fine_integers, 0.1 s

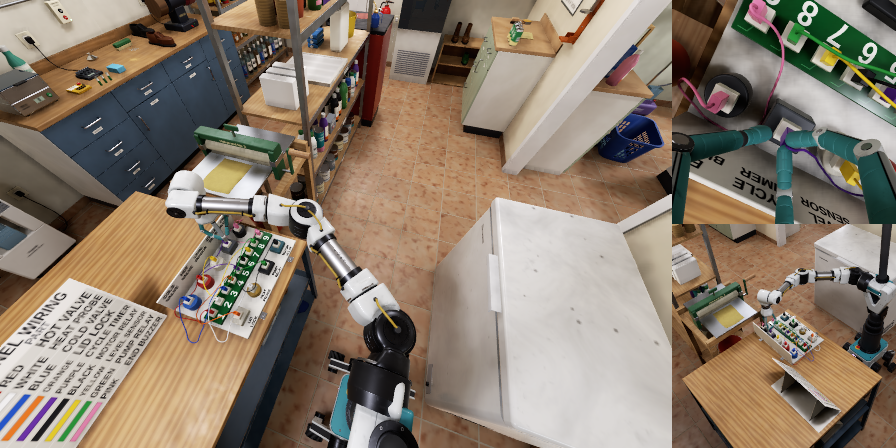R 757 -381 98, 0 2 -100, -1 100 2, 11, tips 0 -20 200, 7 4 200, -7 4 200. Base. Head -71 56. Camera 178 -74 905, 18 -53 -83, -95 -32 0
75679,-38148,9787,-135,31374,329,1146,0,-2008,19960,679,447,19954,-683,450,19965,0,0,0,-12465,9747

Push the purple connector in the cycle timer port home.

75625,-38257,9841,-125,31402,294,1821,0,-1950,19967,1430,746,19908,-1433,800,19918,13,13,-1,-12465,9748
